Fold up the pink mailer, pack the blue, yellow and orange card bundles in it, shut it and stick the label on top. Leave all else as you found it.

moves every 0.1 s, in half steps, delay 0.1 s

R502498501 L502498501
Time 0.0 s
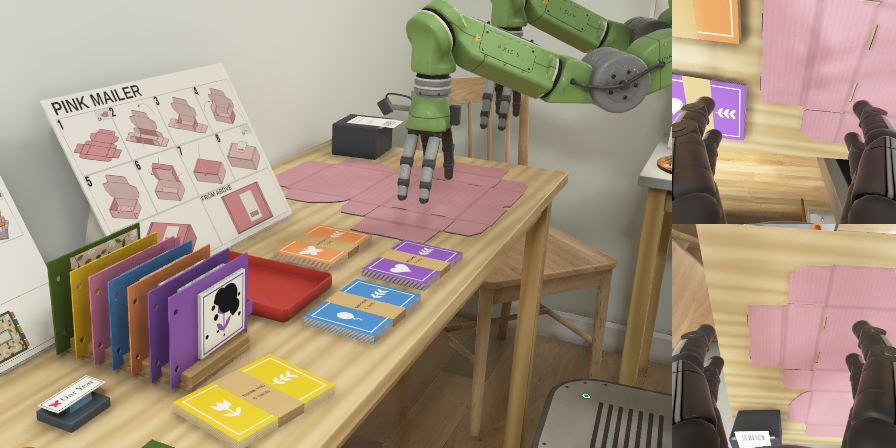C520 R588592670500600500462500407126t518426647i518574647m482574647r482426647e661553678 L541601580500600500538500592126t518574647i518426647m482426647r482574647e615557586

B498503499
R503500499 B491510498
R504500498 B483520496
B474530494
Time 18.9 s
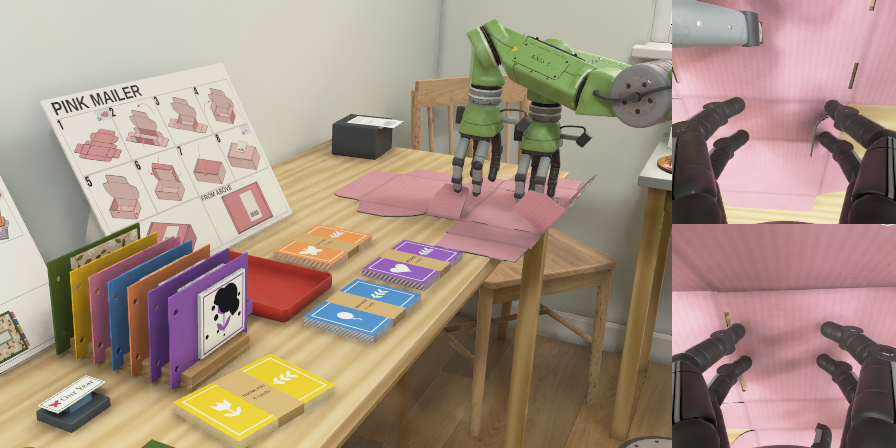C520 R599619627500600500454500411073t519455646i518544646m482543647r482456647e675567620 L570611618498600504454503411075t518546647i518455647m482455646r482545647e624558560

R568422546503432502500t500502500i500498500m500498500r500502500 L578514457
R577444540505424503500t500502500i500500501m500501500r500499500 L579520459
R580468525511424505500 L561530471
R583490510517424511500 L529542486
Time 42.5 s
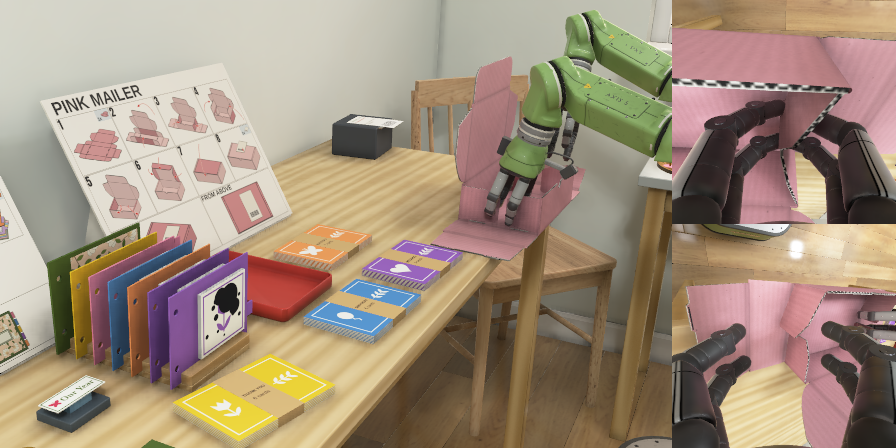C520 R613603653475586455469449420071t518457646i518543646m482545646r482457646e683569631 L578620596476596513454500411000t517507644i518494644m482495642r482508642e647570535

R471504482497514493500t500506500i500491500m500492500r500509500
R478500475503508495500t500503500i500497500m500497500r500503500 L507526493500500500500
R480500469505502496500t500505500i500495500m500495500r500505500 L506518495504500505500
R480500465508500496500t500502500i500498500m500497500r500502500 L505512496506500509500
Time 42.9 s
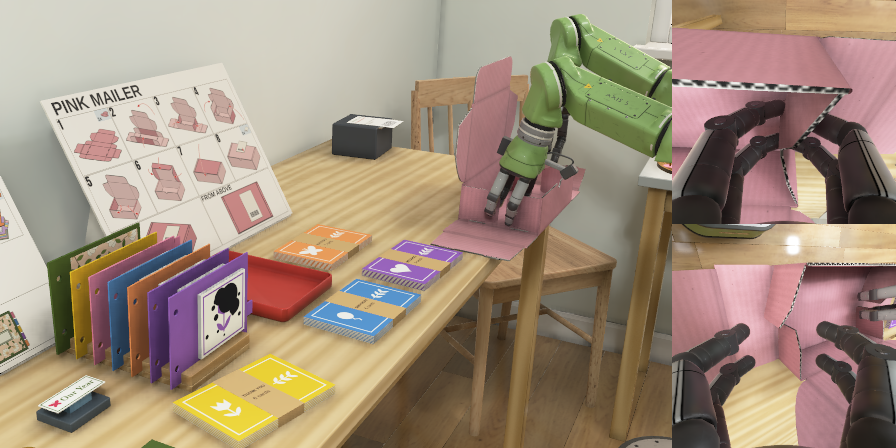C520 R606605649476587456459450424061t518461647i518538646m482540646r482462647e680571631 L578620596475596513454500411000t517507644i518494644m482495642r482508642e648570535

R483498469508500496500t500508499i500488499m500488499r500512499 L501506498506498509500
R491498482t500502500i500499500m500498500r500502500 L503506499505498506500
Rt500506499i500492499m500493499r500508499 L503506499
Rt500498500i500504500m500503500r500495500 Lm500524486r500475487
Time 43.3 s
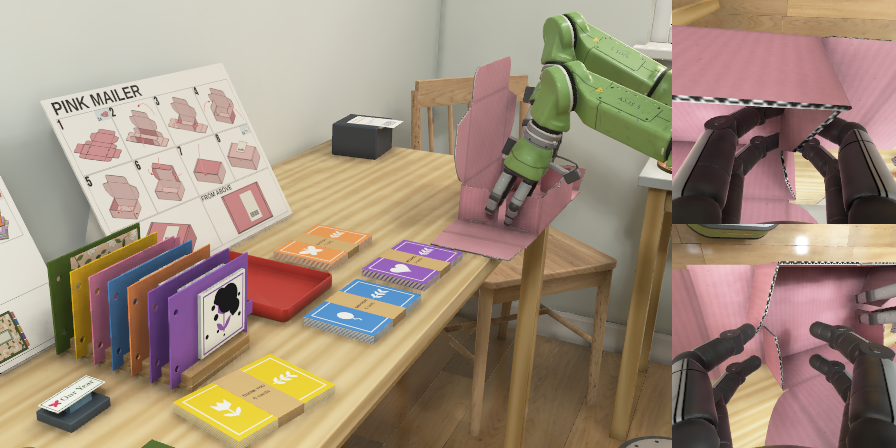C520 R602605643478589460457455422051t518466646i518532646m482534646r482468646e678571629 L577620596469594517455501411000t518507644i518494644m482495643r482508643e651571532

hold
Rt500497501m500503501
R501500498
R504500498
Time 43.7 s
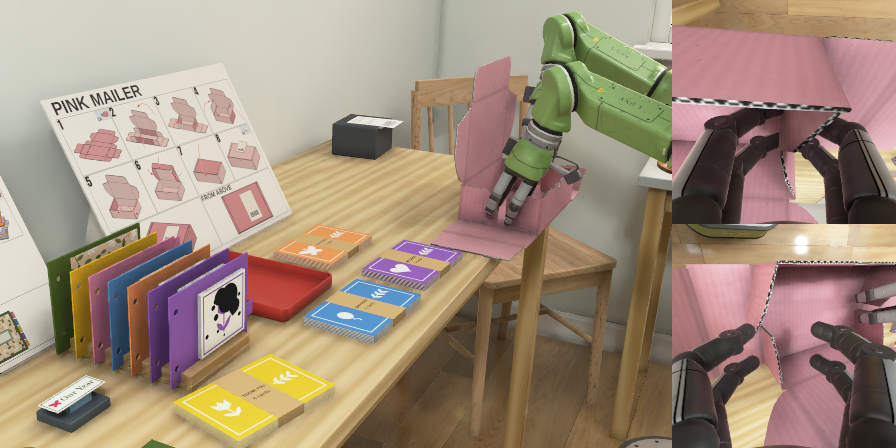C520 R602605643478589460457455422053t518465646i518534646m482535646r482465646e679571629 L577620596469593517455501411000t518508644i518494644m482495644r482508644e651571531

R505498496
hold
hold
hold
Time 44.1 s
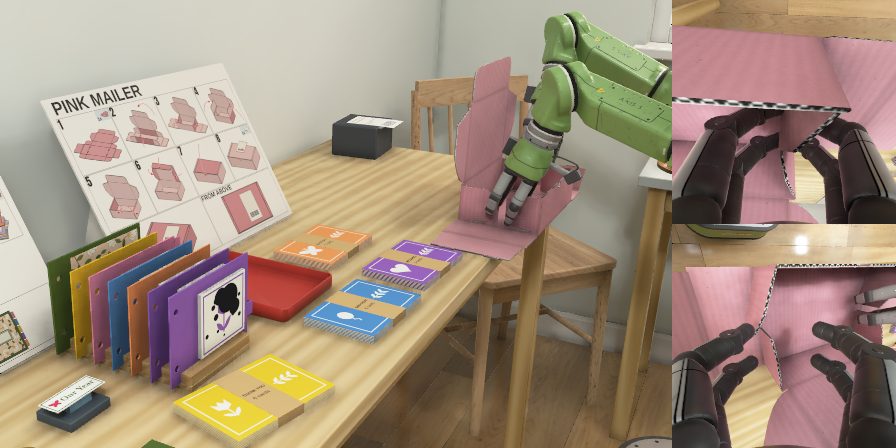C520 R603604642478589460457455422054t518465647i518535646m482536647r482464646e679571629 L577620596469593517455501411000t518508644i518494644m482494644r482508644e651571531

R511520491515502506500t500505500i500496501m500495500r500505501 L503514499
R518536481528502512500 L503518499
R503528468529502518500r500505500 L503520499500500500500
R479508459524502521500t500506499i500492499m500492499r500507499 Lt501485492m500525485r500475486
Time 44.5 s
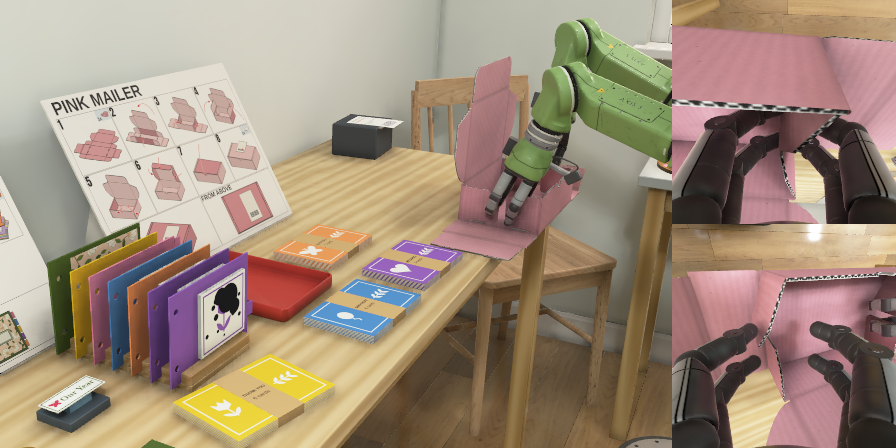C520 R605608641474592469458461418049t518468647i518533647m482533647r482467647e685574625 L577620596469593517455501411000t518507644i518494644m482494644r482508644e651571531

R471498454515502517500t500501500i500499500m500499500r500501500
R477498453
R486500454498500496500t500498500
R493504457493500488500
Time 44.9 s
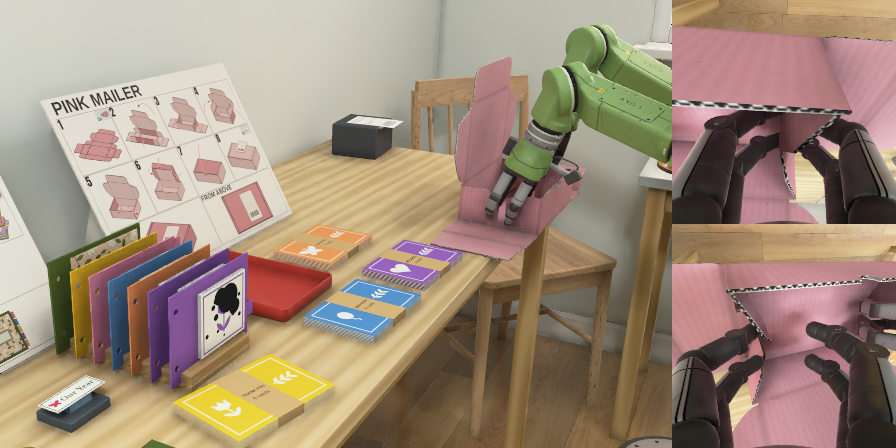C520 R600609631464591481461467414044t518470647i518529647m482530647r482470647e691577620 L577620596468593517455501411000t518508644i518494644m482494644r482508644e651571532

R499504463489500480500
R503504468486500478500
R506502473486500478500
R510502478490500483500
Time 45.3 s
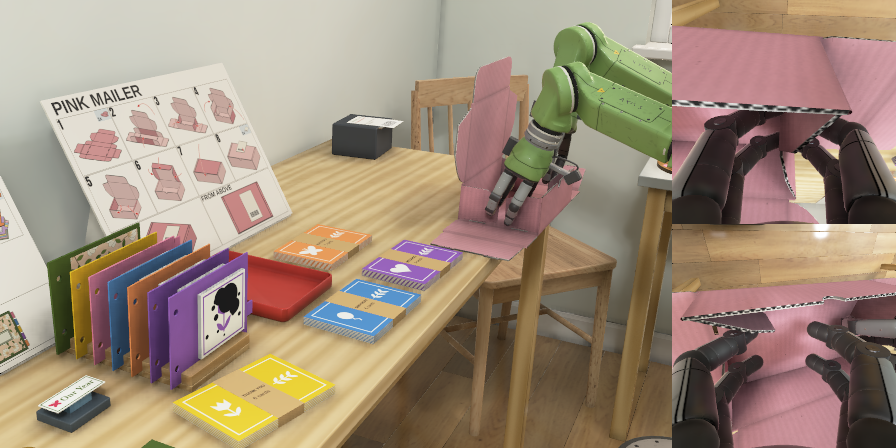C520 R601610623477594474457466417046t518469647i518530647m482530647r482470647e686576621 L577620596468593517455501411000t518508644i518494644m482494644r482508644e651571532

R510502485495500489500
R510502490t500501500
R506500495498498499500
R501498498 L501520498500500500500
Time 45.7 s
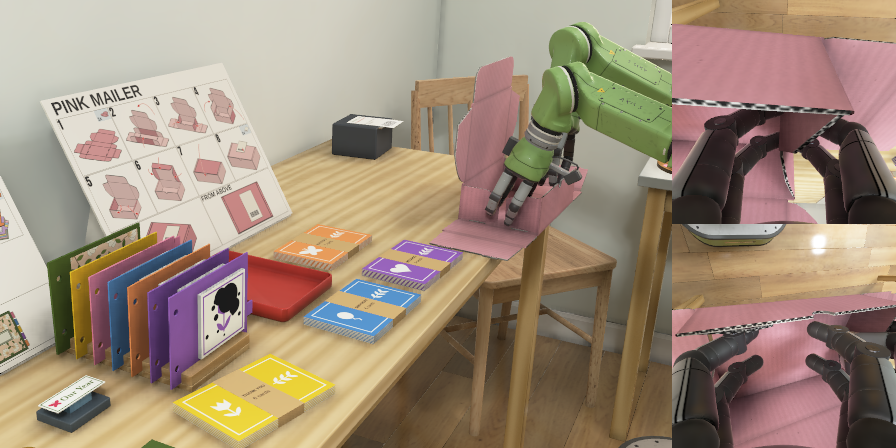C520 R603610620483594471454466418046t518469647i518530647m482530647r482470647e684575621 L577620596469593517455501411000t517508644i518494644m482494644r482508644e651571532

R494488501t500502500
R491476506
R497458515
R505446528
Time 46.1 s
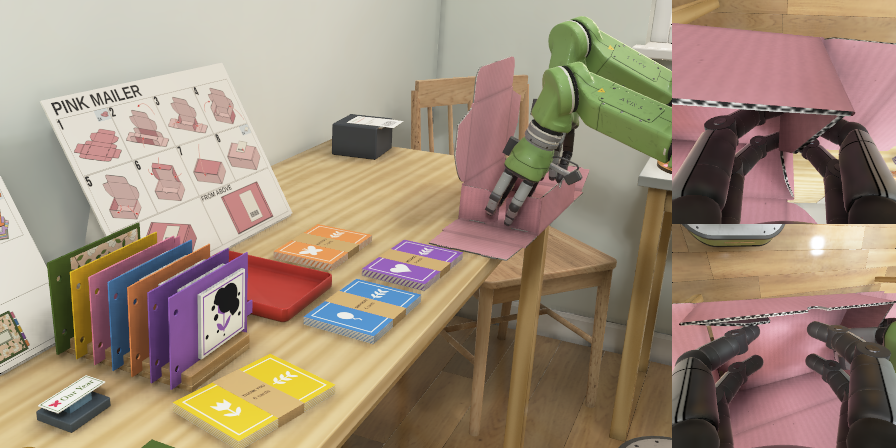C520 R602607620483594470455466417045t518470647i518530647m482530647r482470647e683574622 L578620596468593517455501411000t517508644i518494644m482494644r482508644e651571532

R526454554497502501500t501500500
R546472578494500501500t500498500i500502500m500502500r500498500
R557488590493500503500t500492500i500508500m500508500r500492500
R559498591493500503500t500486500i500513500m500513500r500487500
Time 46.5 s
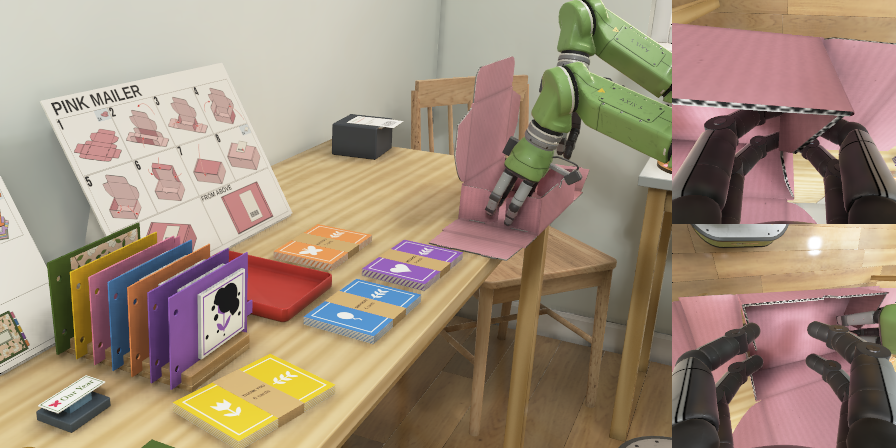C520 R609598633482593468455463419046t519470647i518531647m482531647r482469647e684570623 L578620596468593517455501411000t517508644i518494644m482494644r482508644e651571532

R560514589493500503500t500483500i500517500m500517500r500483500
R559526587493500503500t500482500i500519500m500519500r500482500
R561534585493500503500t500482500i500519500m500519500r500481500
R562538583493500503500t500483500i500519500m500519500r500481500
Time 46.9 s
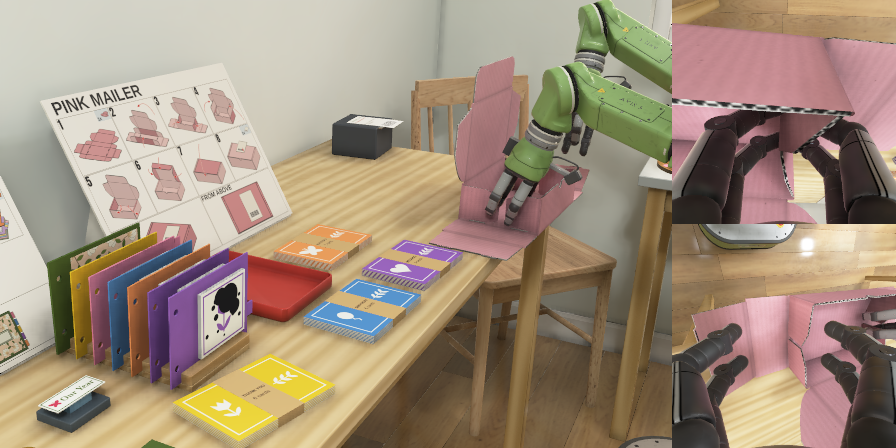C520 R621600651478590462456457421084t518450647i518550647m482550647r482450647e688567625 L578620596468593517455501411000t517508644i518494644m482494644r482508644e651571532

R562540583493500503500t500483500i500519499m500519499r500481499
R559542584493500503500t500486500i500516499m500515499r500484499
R555550583492500504500
R550558583489500505500t500495500i500504500m500504500r500496500
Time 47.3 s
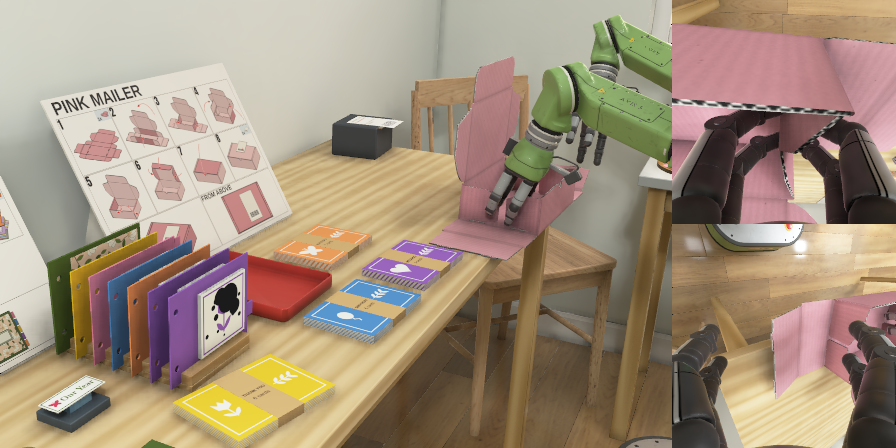C520 R634608668475587457458450424126t518429647i518572647m482572646r482428647e689565629 L578620596468593517455501411000t517508644i518494644m482494644r482508644e651571532

R547562583489500505500
R542558577492500504500
R526538547496500502500
R510514517
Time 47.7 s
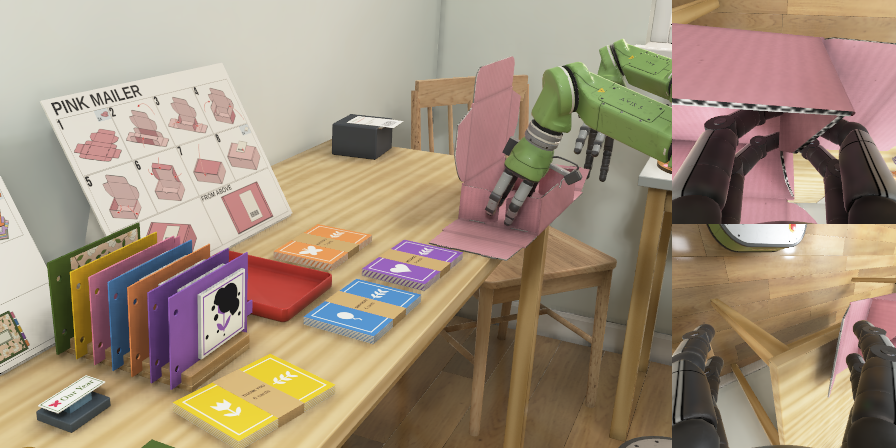C520 R643620684472582449461442429126t518426647i518574647m482574647r482426647e687565642 L578620597468593517455501411000t517508644i518494644m482494644r482508644e651571531

hold
R498500499
R498508499500500500500
R501536498499502502500e502512501
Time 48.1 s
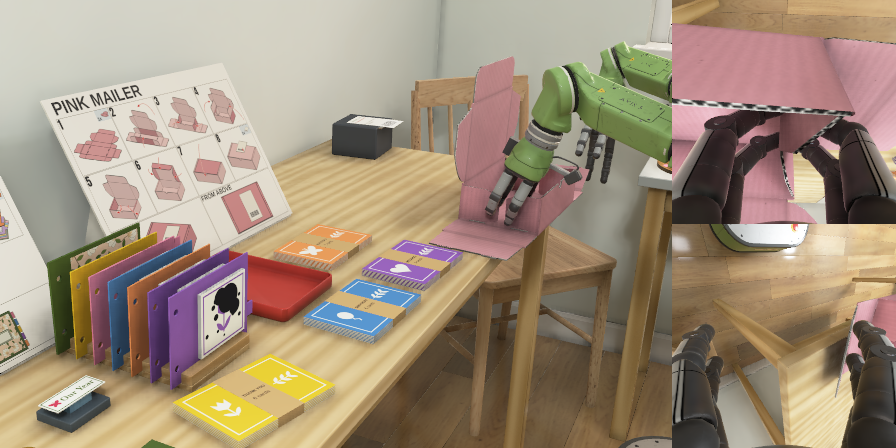C520 R644621685472582450460443428126t518426647i518574647m482574647r482426647e687565644 L578620597468593517455501411000t517508644i518494644m482494644r482508644e651571532

R502566494496504502500e503520499
R497578483496504502500e503528495 Le502500497
R488570472496504502500t500501500i500499500m500499500r500501500e502532487 Le502494497
R474552456
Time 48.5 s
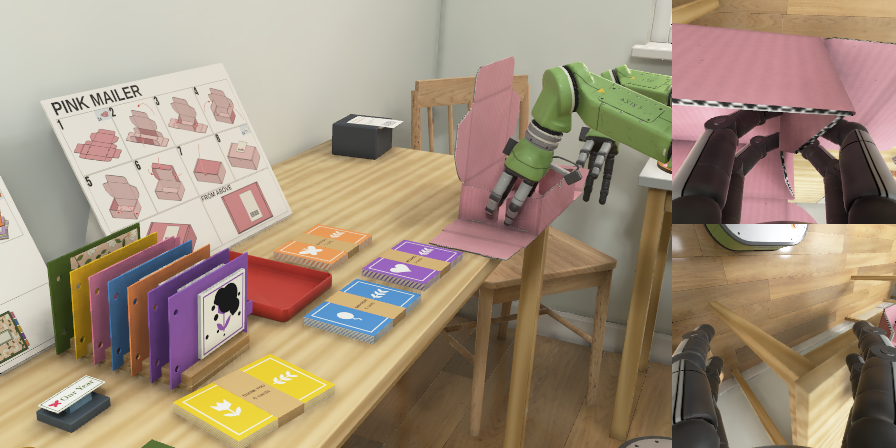C520 R644634682470580448460440431126t518426647i518574647m482574647r482426647e687569644 L578620597468593517455501411000t517508644i518494644m482494644r482508644e651571532

R466538440499502502500
R458520430
R458506430t500502500i500498500m500498500r500502500
R473474458t500505501i500493502m500492502r500507502
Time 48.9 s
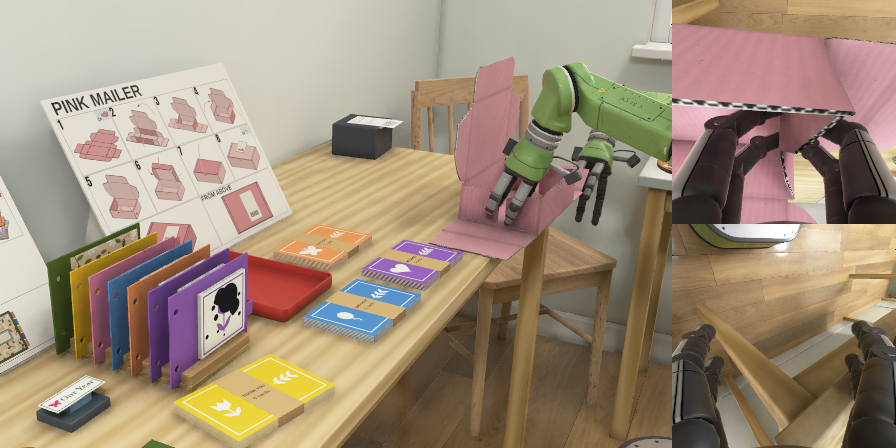C520 R636641670469579447460439432126t518427647i518573647m482573647r482427647e688574637 L578620597468593517455501411000t517508644i518494644m482494644r482508644e651571531

R490448486t500501500i500499500m500498500r500501500
R497432498500500500500t500501500i500499500m500499500r500501500
R494432491501498498500t500506501i500490502m500491502r500510502
R486434481504498498500t500515503i500477504m500478504r500523504
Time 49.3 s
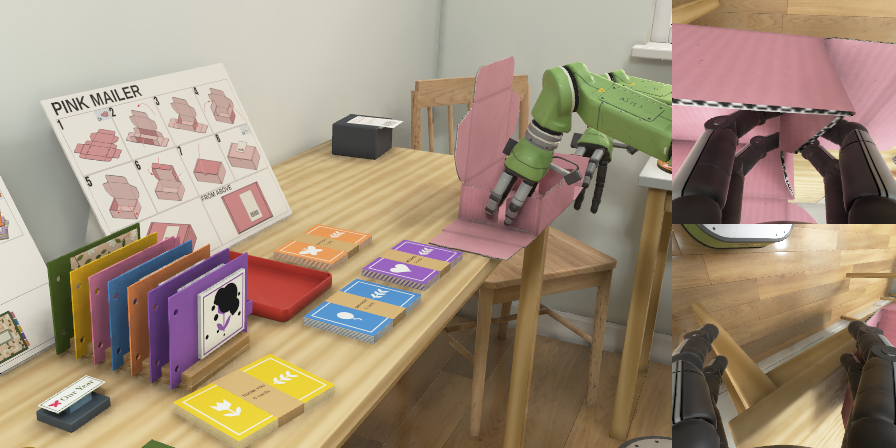C520 R634630666469580448459440431124t518430647i518570647m482568648r482430647e689573631 L578620597468593517455501411000t517508644i518494644m482494644r482508644e651571531

R482440473t500517503i500474504m500475503r500526504
R479446466501500498500t500521502i500470501m500471500r500531501
R478452465502498497500t500514500i500480499m500482498r500520499
R471460468507494500500t500513498i500483496m500486496r500518496
